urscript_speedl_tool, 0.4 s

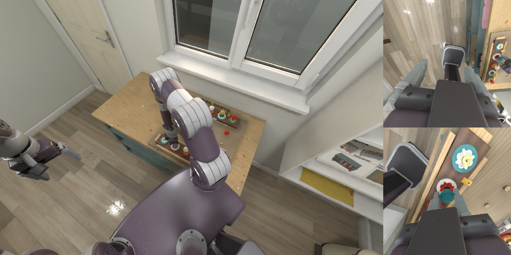R -106 816 407, 0 100 0, -17 0 98, 34. L -451 493 157, 0 100 0, 73 0 68, 94. Base. Head -43 57. Camera 905, 0 84 54, 100 0 0

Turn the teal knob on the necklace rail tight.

speedl(in_tool([0.002, 0.001, 0.000, 0.00, 0.00, 2.09]), a=5) # right
rq_move(179) # right
speedl(in_tool([0.000, 0.000, 0.000, 0.00, 0.00, 0.00]), a=5) # left
rq_move(0) # left
set_base([0.000, 0.000, 0.000])
set_head([0.00, 0.00])
